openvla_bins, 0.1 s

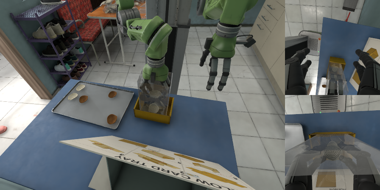R 53 -10 601, 5 68 73, 96 16 -22, 35, tips 19 -25 146, 18 27 147, -18 26 147, -18 -26 146. L 251 -77 520, 5 68 73, -11 73 -68, 120, tips 19 68 146, 18 -68 147, -18 -68 147, -18 68 146. Base. Camera 555, -5 -68 -73

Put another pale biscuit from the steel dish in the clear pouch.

128 128 128 128 128 128 68 128 126 128 128 130 128 128 131 128 128 125 128 128 128 128 128 128 128 243 128 128 128 128 128 128 128 128 128 128 128 128 128 128 128
